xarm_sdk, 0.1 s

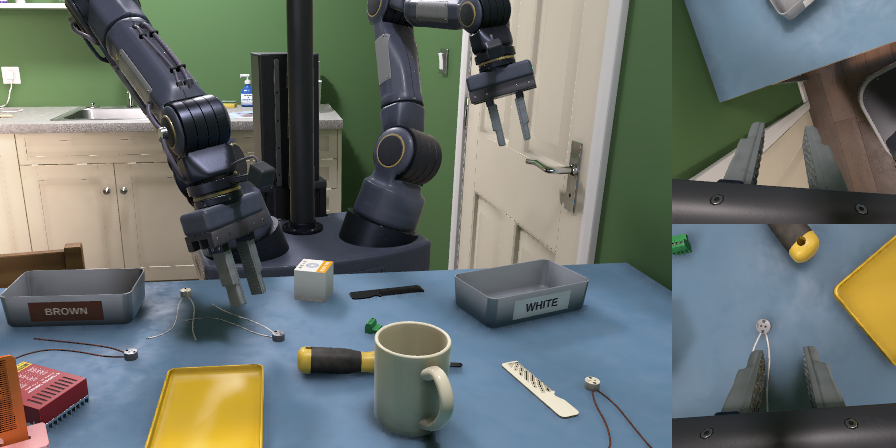R 460 -214 973, 23 21 -95, 66 -75 0, 32. L 276 303 1122, 31 15 -94, -56 -77 -31, 32. Base. Camera 1216 -346 1304, -90 31 -30, 32 95 0
right.set_servo_cartesian([459.7, -213.5, 973.4, -179.8, -18.0, 41.2])
right.set_gripper_position(247)
left.set_servo_cartesian([276.4, 303.3, 1122.4, -161.9, -9.0, -38.7])
left.set_gripper_position(248)
base.move(0.0, 0.0, 0.0)

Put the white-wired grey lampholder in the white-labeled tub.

right.set_servo_cartesian([457.4, -189.8, 962.9, -180.1, -15.3, 43.8])
left.set_servo_cartesian([276.4, 303.3, 1122.2, -161.9, -9.0, -38.7])
base.move(0.2, 0.0, 0.0)
